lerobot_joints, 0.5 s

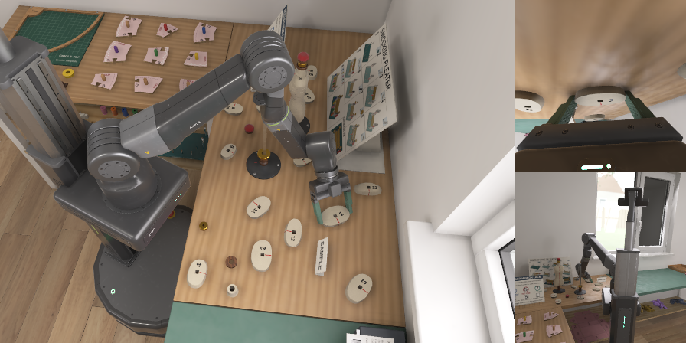R joints -42 69 85 -68 43 141, 595 258 16, 49 -42 -76, 64 76 0, 90. Torso joints 502. Base. Camera 634 -337 1096, -25 48 -84, 88 47 1
{"j1.pos": -42.0, "j2.pos": 68.5, "j3.pos": 85.5, "j4.pos": -68.3, "j5.pos": 43.4, "j6.pos": 140.9, "grip.pos": 82, "t1.pos": 502.3, "forward.pos": 0.0, "left.pos": 0.0, "turn_left.pos": 0.0}

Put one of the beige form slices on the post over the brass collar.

{"j1.pos": -41.8, "j2.pos": 53.7, "j3.pos": 95.1, "j4.pos": -66.9, "j5.pos": 33.4, "j6.pos": 122.2, "grip.pos": 71, "t1.pos": 502.3, "forward.pos": 0.0, "left.pos": -0.1, "turn_left.pos": 0.0}
